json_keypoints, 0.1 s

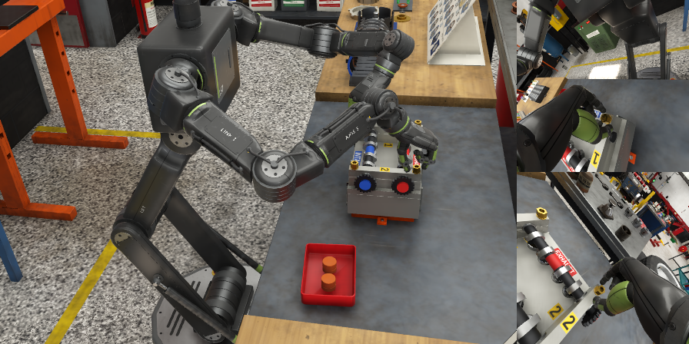R 597 -107 167, 0 -1 -100, 93 37 0, 14, tips 15 26 124, 15 68 125, 7 43 74, -10 40 66, -21 39 60. L 448 109 165, 0 0 -100, 71 71 0, 14, tips 15 -26 124, 15 -67 125, 6 -43 74, -10 -40 65, -22 -39 60. Base. Camera 559 -1371 1026, -23 79 -57, 97 22 -7
{"right": {"points": [597.5, -106.0, 287.3, 581.3, -113.0, 167.4, 613.3, -100.3, 167.2], "thumb": [14.9, 26.3, 124.3], "index": [15.5, 68.4, 125.3], "middle": [6.7, 43.0, 73.6], "ring": [-9.7, 40.5, 66.2], "little": [-20.9, 38.9, 59.6]}, "left": {"points": [448.9, 109.2, 285.5, 460.6, 121.0, 165.4, 436.4, 96.9, 165.5], "thumb": [15.2, -26.2, 124.2], "index": [15.5, -67.3, 125.5], "middle": [6.4, -43.3, 73.9], "ring": [-9.7, -39.9, 65.1], "little": [-21.6, -38.8, 59.5]}, "base": [0.0, 0.0, 0.000]}

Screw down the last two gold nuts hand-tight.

{"right": {"points": [596.6, -106.2, 291.1, 580.5, -113.4, 171.1, 612.2, -100.7, 171.0], "thumb": [15.1, 26.2, 124.3], "index": [15.4, 68.0, 125.2], "middle": [6.6, 42.8, 73.3], "ring": [-9.8, 40.6, 65.8], "little": [-21.1, 39.4, 59.2]}, "left": {"points": [448.9, 109.4, 290.4, 460.3, 121.2, 170.3, 436.4, 97.0, 170.5], "thumb": [15.1, -26.3, 124.1], "index": [15.6, -66.4, 124.6], "middle": [6.4, -43.4, 74.1], "ring": [-9.7, -40.3, 65.6], "little": [-21.4, -38.8, 59.6]}, "base": [0.0, -0.1, 0.000]}
